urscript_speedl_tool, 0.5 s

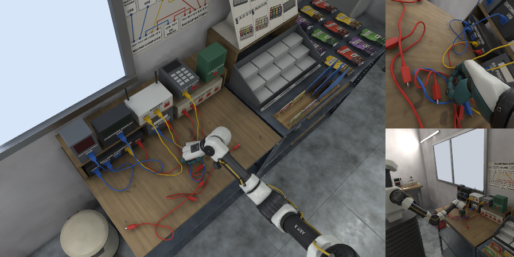R 44 1138 494, 0 100 1, -100 0 -6, 0, tips 17 42 106, 20 51 108, 7 44 67, -10 40 59, -21 39 54. Base. Camera 1967, 4 86 51, 100 -5 0

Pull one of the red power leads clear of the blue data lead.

speedl(in_tool([0.001, 0.000, -0.013, 0.00, 0.00, 0.00]), a=5)
rq_move(255)
set_thumb([0.000, 0.000, 0.000])
set_index([0.000, 0.000, 0.000])
set_middle([0.000, 0.002, -0.003])
set_ring([-0.002, 0.003, -0.002])
set_little([-0.001, 0.003, -0.002])
set_base([0.000, 0.000, 0.000])
